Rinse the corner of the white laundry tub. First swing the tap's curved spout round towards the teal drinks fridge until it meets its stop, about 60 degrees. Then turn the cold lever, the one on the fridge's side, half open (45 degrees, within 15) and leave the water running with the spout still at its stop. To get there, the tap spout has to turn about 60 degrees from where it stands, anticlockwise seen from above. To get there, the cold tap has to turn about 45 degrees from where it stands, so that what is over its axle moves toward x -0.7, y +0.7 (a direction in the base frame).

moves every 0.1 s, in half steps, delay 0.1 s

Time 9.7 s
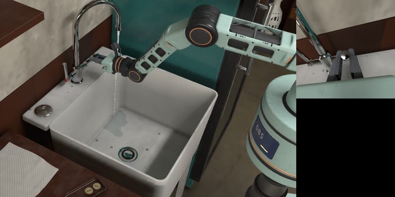C541 R464741581412514545546501589029e564657522

hold
hold
R504498497
R520494488
R541488477e497470480
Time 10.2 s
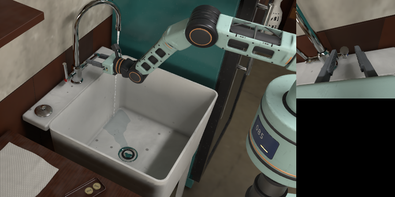C541 R464741581412514546547500589045e564656521

R562478463
R578468450
R585456440
R584448436
R571446441
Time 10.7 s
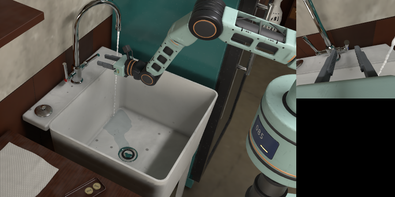C541 R477735572412514546546500589045e564646516

R556452451
R535466467500500502500
R519480482
hold
hold
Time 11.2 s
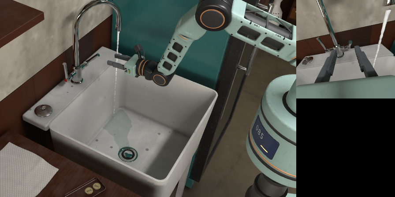C541 R486728565412514546547500589045e566633510

hold
hold
hold
hold
hold
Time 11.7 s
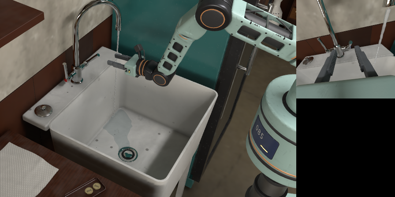C541 R487728565412514546546500589045e566633510

hold
hold
hold
hold
hold
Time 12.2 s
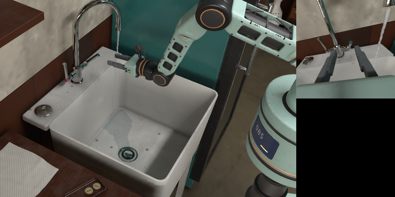C541 R487728565412514546546500589045e566633510

hold
hold
hold
hold
hold
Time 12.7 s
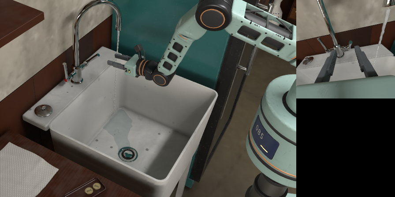C541 R487728565412514546546500589045e566633510

hold
hold
hold
hold
hold
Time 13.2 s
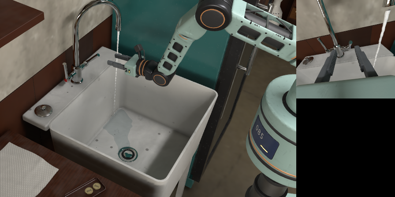C541 R487728565412514546546500589045e566633510

done
